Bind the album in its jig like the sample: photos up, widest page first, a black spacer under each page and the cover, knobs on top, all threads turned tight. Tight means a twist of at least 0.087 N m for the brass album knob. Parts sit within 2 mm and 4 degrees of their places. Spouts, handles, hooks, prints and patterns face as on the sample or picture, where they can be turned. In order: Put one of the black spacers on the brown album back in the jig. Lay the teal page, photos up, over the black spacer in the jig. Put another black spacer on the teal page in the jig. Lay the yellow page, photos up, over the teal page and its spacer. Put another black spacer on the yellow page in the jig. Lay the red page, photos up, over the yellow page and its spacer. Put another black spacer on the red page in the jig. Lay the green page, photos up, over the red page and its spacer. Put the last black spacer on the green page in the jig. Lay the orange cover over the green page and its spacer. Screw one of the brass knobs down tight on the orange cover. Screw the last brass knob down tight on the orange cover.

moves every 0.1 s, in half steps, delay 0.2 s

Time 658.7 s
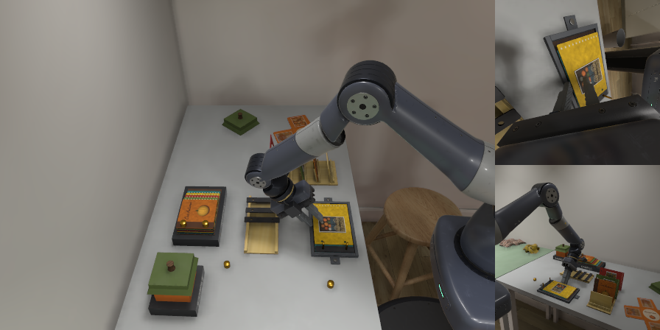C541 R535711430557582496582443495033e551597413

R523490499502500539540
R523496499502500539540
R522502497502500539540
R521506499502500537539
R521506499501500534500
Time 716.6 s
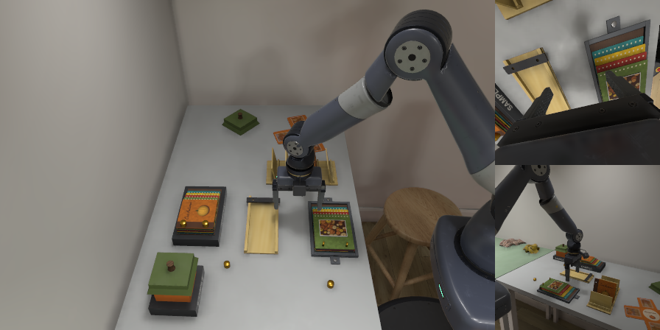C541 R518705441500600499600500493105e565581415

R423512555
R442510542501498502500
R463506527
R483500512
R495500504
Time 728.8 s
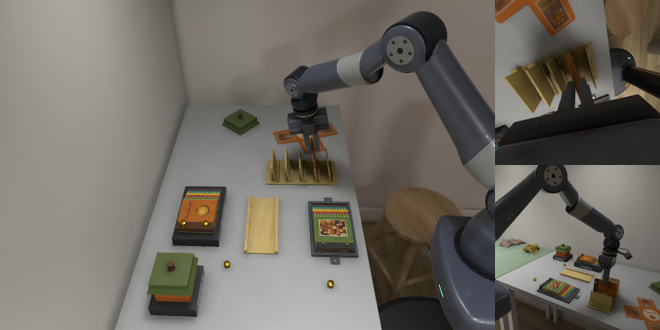C541 R538694485521598498598479494012e574587436

hold
R502500499500500500497
R502500499500500500497
hold
hold
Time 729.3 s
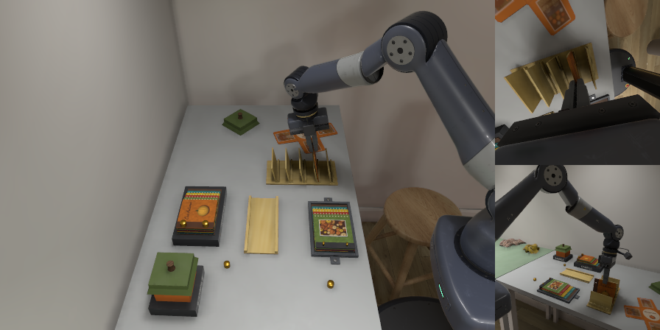C541 R538694485521598499598479495002e574587436

R502500499
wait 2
R501490497
R498482494
R496472474500500500500
R494466449
R493468422
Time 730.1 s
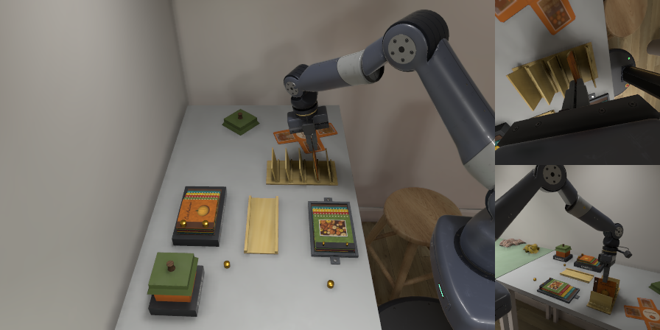C541 R538691483521598499598479495002e574585434

R493476403
R495482396499500496500
R498488399499500492500
R504496408498500482500
R509504417498502473500
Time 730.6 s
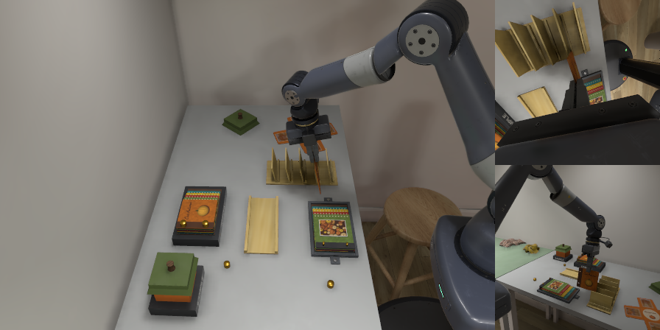C541 R536685458524597499597476495002e575575420

R513510424498502467500
R514512426496500463500
R514512426496500463500
R514512428498500463500
R512516435499500466500
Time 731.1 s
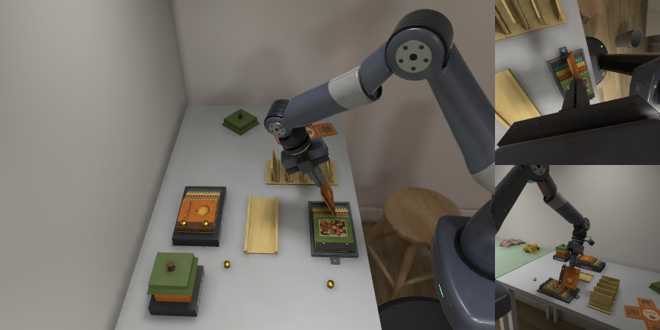C541 R538687439549587497587451495002e567578413

R512522446497502472500
R508526466498502482500
R505528484499500490500
R502522493
R501512497
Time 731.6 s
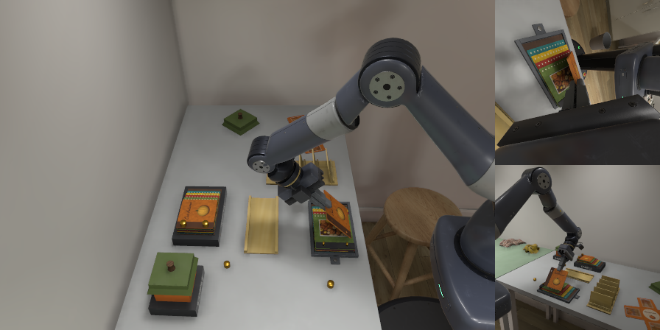C541 R540693425570572496572430496002e554589408

hold
hold
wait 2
R503500501
R503500503
hold
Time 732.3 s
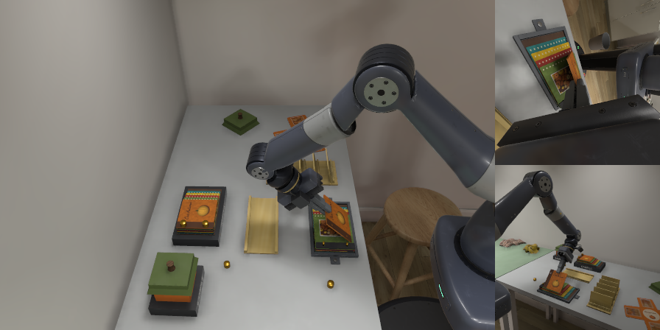C541 R540695425570571496571430496002e553591408

hold
hold
R502500499501500502516
hold
hold
hold
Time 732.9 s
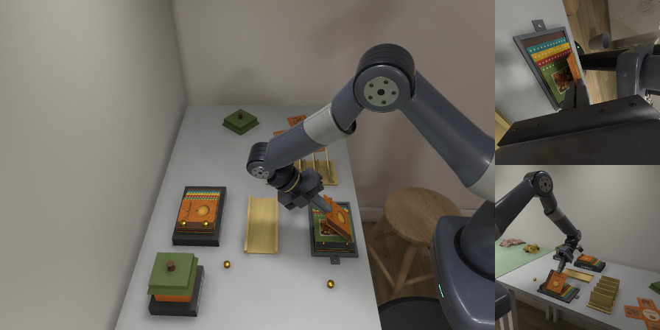C541 R540695425569572495572430496008e554590409

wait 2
R503500501
R501504502
R496512501
R487524500
R485534499
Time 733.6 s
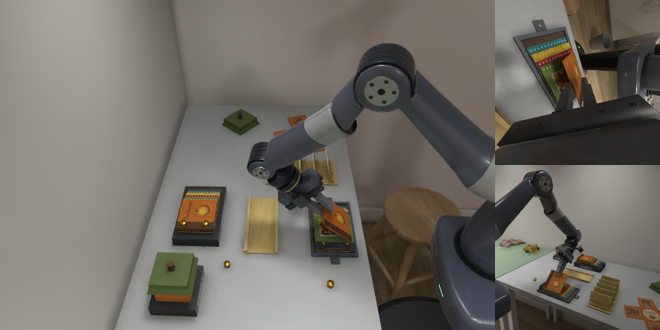C541 R540696425569572496572431496018e553591409

R487536500
R492536501
R494532502500500500500
R492526501499500504500
R484516501501500515500
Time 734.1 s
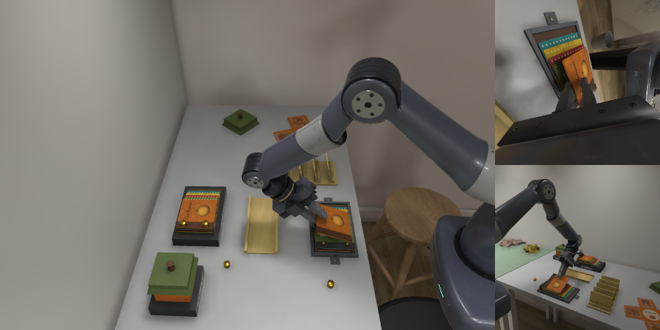C541 R537705425569572495572430496018e548600410

R485504501502500527540
R502492499503500535540
R515488499502500539540
R521488499500500540540
R521492499502500539540
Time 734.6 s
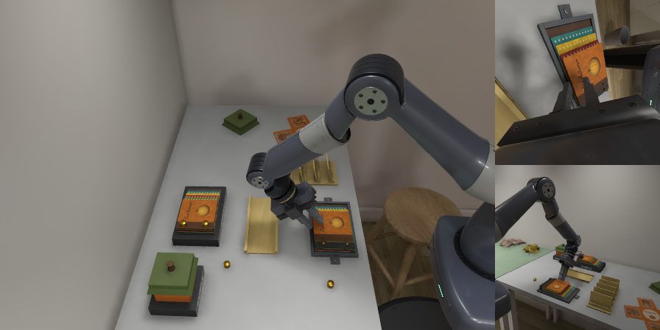C541 R535707425553585497584447495033e555589409

R521496499502500539540
R523500499502500539540
R523506499502500537540
R521508499501500534535
R519508500501500527500
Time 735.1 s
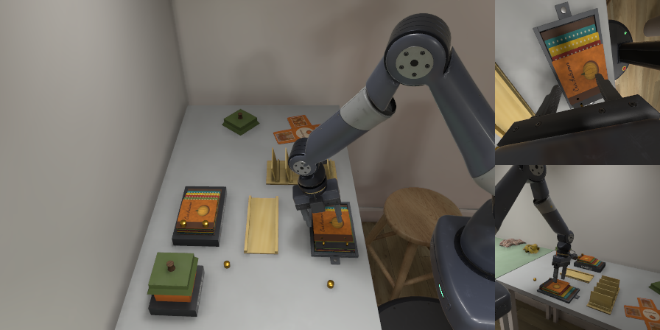C541 R540706425519598499598481494078e569575409

R519506500502500520500
R516504499502500512500
R511502501
hold
hold
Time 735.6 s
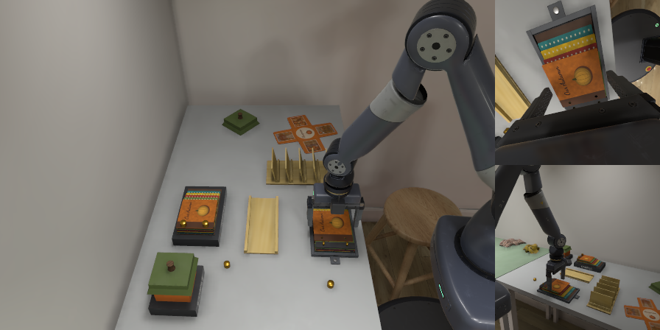C541 R545708425500600500600500494108e574572410

hold
hold
hold
R499500498
hold
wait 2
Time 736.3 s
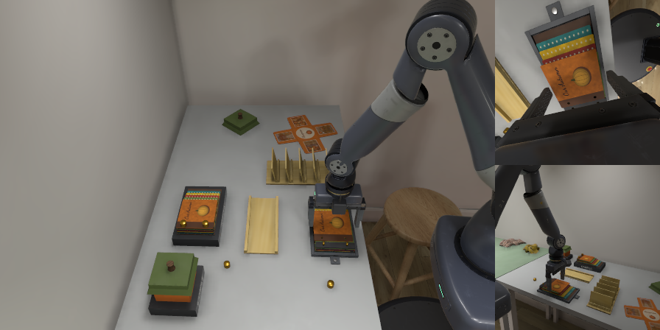C541 R545709425500600500600500494108e573572410

R498500501
R494502500
R496504499
R499506498500500500497
R502506499
R502504499500500500497
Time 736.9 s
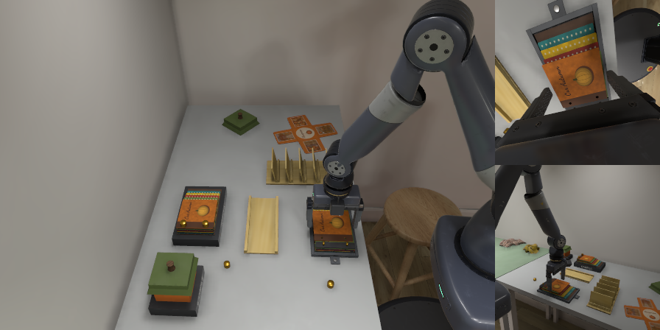C541 R544709425500600500600500494107e573572410

hold
R502500499500500500497
hold
R501500502500500500497
hold
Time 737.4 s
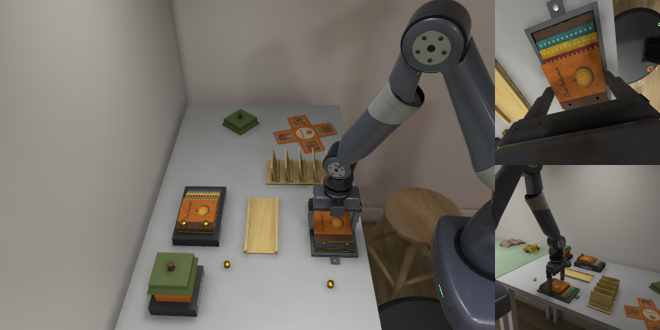C541 R544710424500600500600500494099e572573410

hold
R502498499
R502498499500500500497
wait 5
R500498500
R502492499
R501484497
R503478495
R502482487
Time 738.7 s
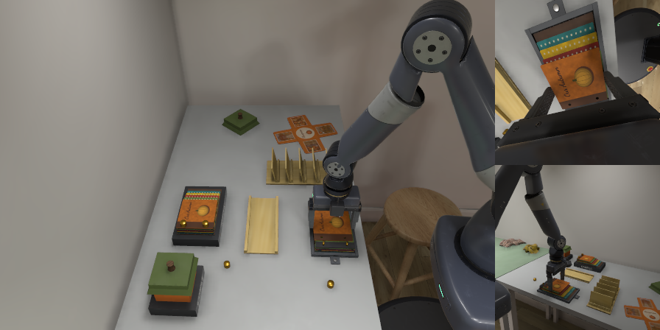C541 R544709424501600500600499494098e573572410

R502490480
R502498480
R501500485
R503502489
R503504495
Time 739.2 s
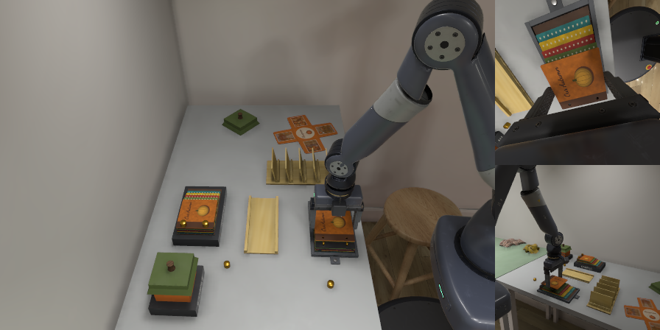C541 R544706420501600500600499494098e574570406

R501506497
R500508500
R500508500
R500508500
R500508500
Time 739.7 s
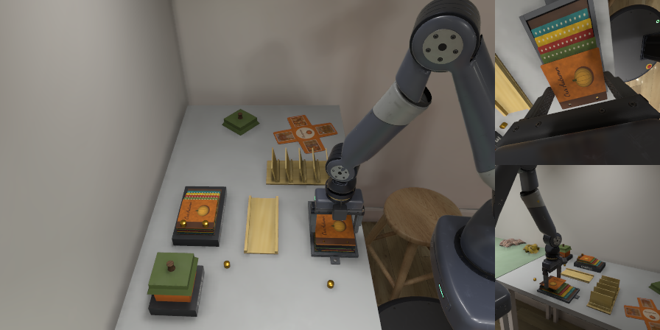C541 R544708419501600500600499494098e573571406

R502508499
R503506501
hold
hold
hold
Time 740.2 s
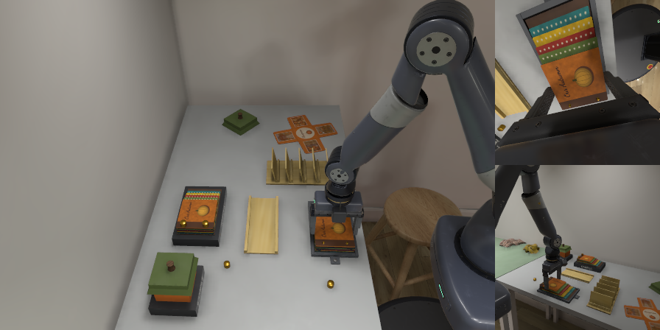C541 R544710419500600500600500494098e572572407

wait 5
R502502499500500500508
hold
R500502500
hold
hold
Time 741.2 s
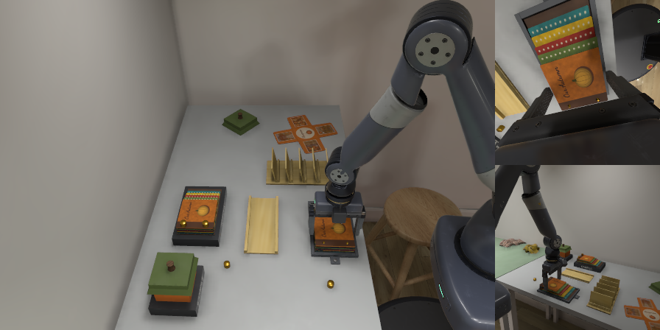C541 R545710419501600500600499494106e571572407

hold
R501498502
R501496504500500500497
hold
R501498502500500500497
R500500500
R500500500500500500497
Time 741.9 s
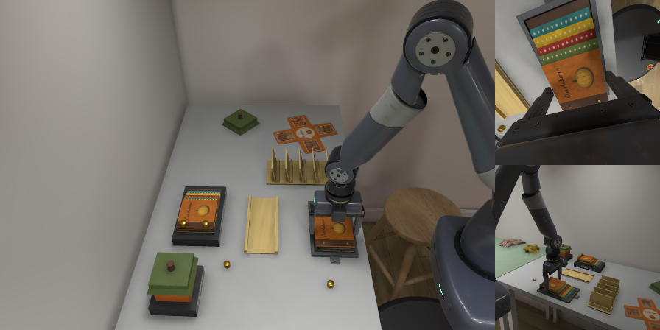C541 R544710420501600500600499494100e572572407

hold
R502500499501500502497
hold
hold
hold
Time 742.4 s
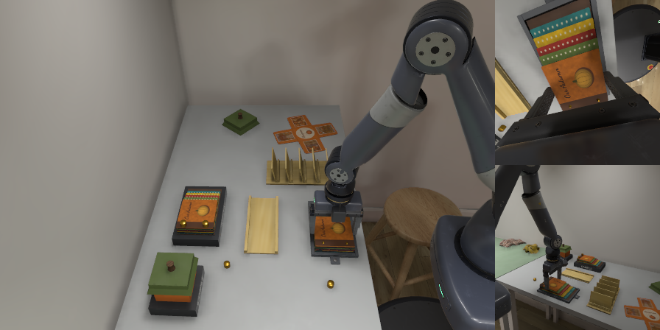C541 R544710420500600500600500494098e572572407

R502498499500500500508
hold
hold
hold
hold
hold
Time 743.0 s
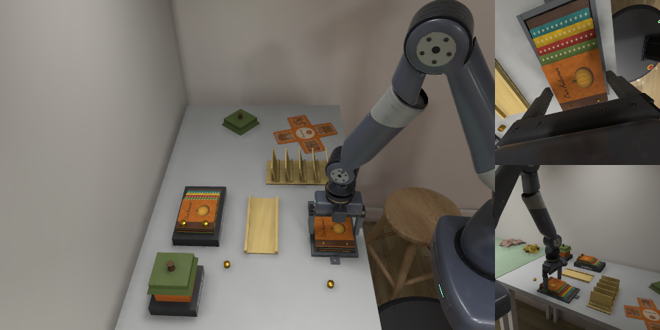C541 R544710420500600500600500494106e572572407

hold
R500498500500498500497
hold
R502500499500500500497
R502500499
R502500499500500500497
hold
R500500500500500500497
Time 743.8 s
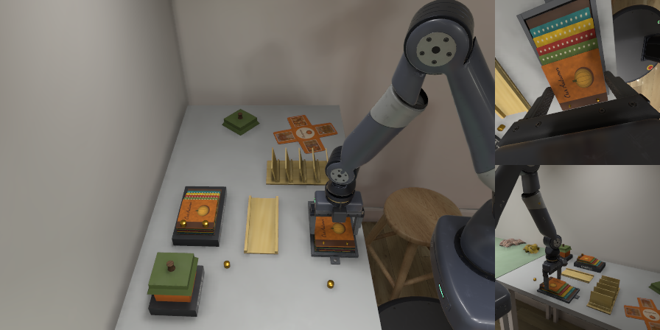C541 R544710420500600500600500494098e572572407

hold
hold
R503498501
R503498501500500500508
hold
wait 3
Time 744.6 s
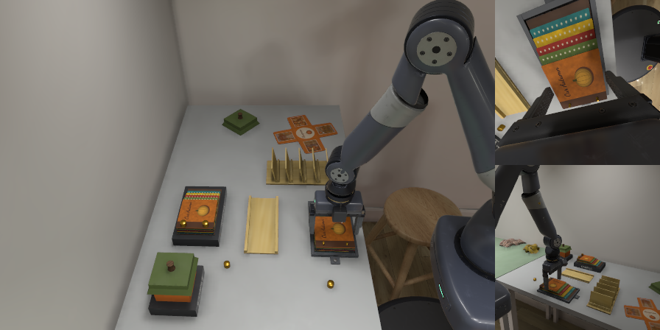C541 R545710420500600500600500494106e572572407

hold
R500486500
R501474496500500500460
R498462480498492501460
R494458462498482501460
R491468440500472500460
R490486425500464500460
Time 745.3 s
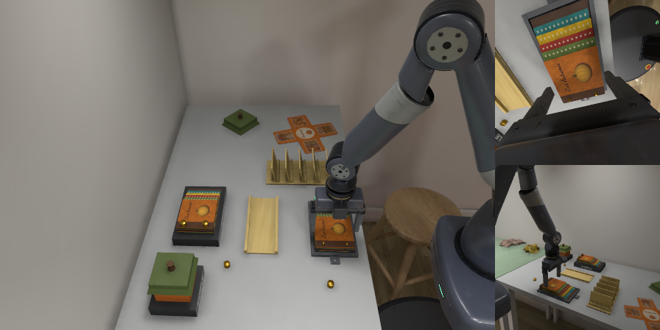C541 R544703417500600500600500498091e577567402

R488506418500462500460
R485520416500462500460
R486530418500462500468
R488534424498462501500
R491528442498472501500
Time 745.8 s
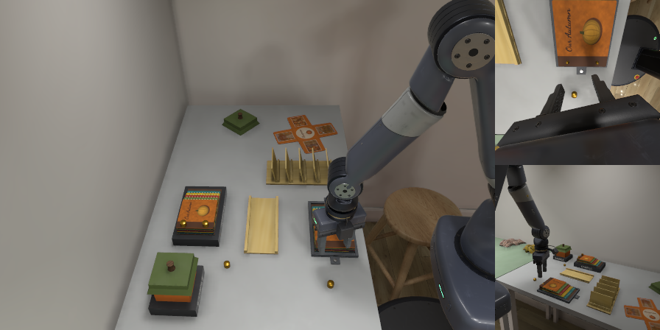C541 R540703396500600501595500531046e573568390

R495518460498480501500
R498508480
hold
R503500501500500500500
R503498501
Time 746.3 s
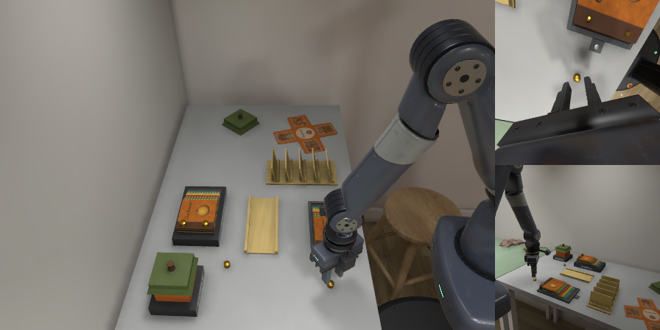C541 R538709385500600500587500549028e568571384

hold
hold
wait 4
R501510502500500500496
R501522502500500500493
R501528502
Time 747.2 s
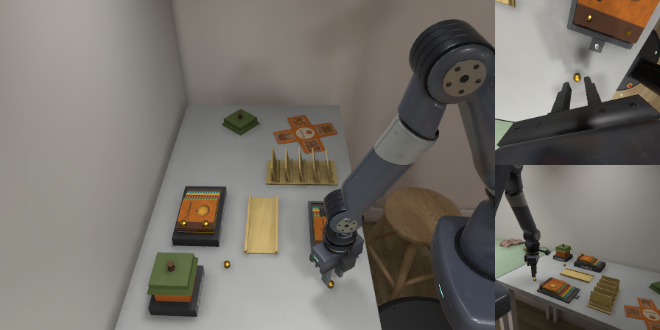C541 R538709385500600500587500549027e567572384

R500526500
R500522500
R502514499
R501506502
hold
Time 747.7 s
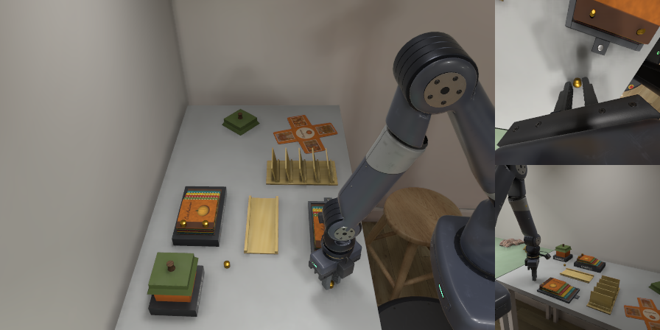C541 R538715385500600500587500549021e562576384

hold
R502500499500500500492
hold
R503498501500500500493
hold
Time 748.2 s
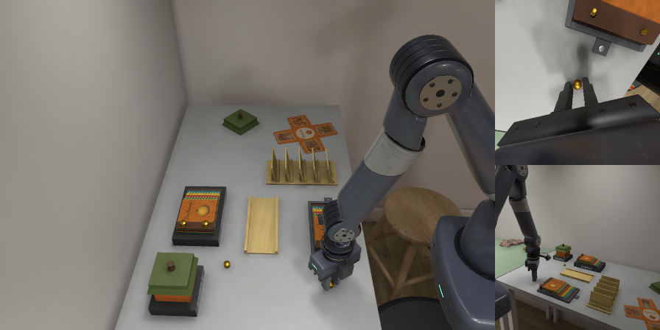C541 R538716385500600500587500549016e562577384

hold
R500500500500500500493
hold
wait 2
R503490503
R507480508498496501500
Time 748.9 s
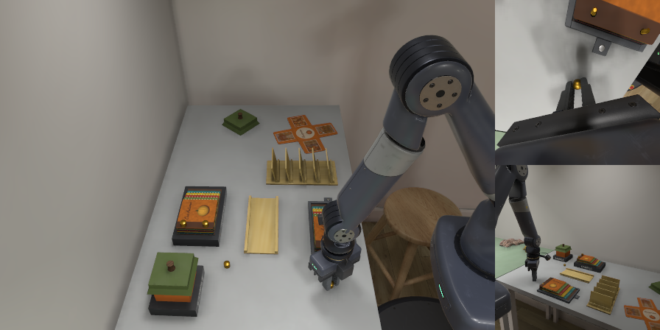C541 R538716385500600500587500549015e562577384

R513466521498488501500
R518454536500480500500
R528448552502470499500
R533450563500464500500
R539462567500462500500
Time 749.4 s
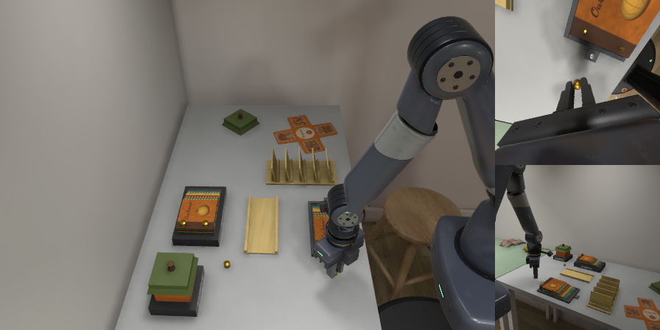C541 R542707392500600500579500562015e571569389

R538478565502464499500
R531498555502468499500
R523514543502474499500
R515520527500484500500
R506514513
